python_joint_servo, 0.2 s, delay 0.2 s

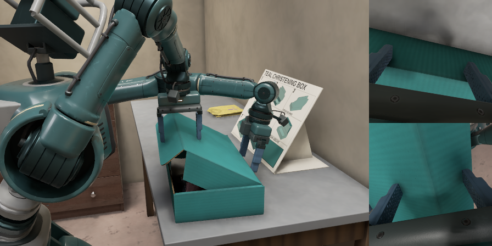R joints 145 -3 -123 99 -32 61 -14, 348 56 174, 0 0 -100, -99 14 0, 90. L joints 96 3 -102 44 110 -98 33, 550 57 73, -25 4 -97, -12 -99 -1, 107. Torso joints 270. Base. Camera 148 -862 497, 22 93 -29, 97 -24 -4
right.servo_j([2.523, -0.059, -2.150, 1.725, -0.551, 1.067, -0.237])
right.gripper.move(0.090)
left.servo_j([1.669, 0.056, -1.782, 0.772, 1.921, -1.714, 0.583])
left.gripper.move(0.107)
torso.move(0.270)
base.move(0.000, 0.000, 0.000)

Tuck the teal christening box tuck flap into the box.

right.servo_j([2.553, -0.077, -2.180, 1.763, -0.578, 1.006, -0.220])
left.servo_j([1.668, 0.055, -1.782, 0.770, 1.921, -1.714, 0.582])
